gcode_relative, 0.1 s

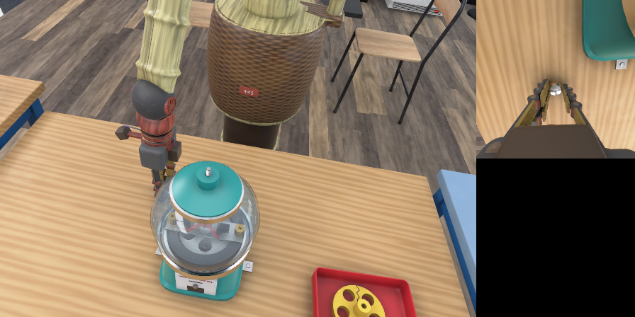R 584 -118 745, 1 0 -100, 100 6 1, 28. Base. Camera 1051 134 1422, -68 -11 -73, -26 96 9

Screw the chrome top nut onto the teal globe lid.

G91 G1 X0.2 Y0.0 Z10.6 A0.0 B0.0 C0.0 S18.1
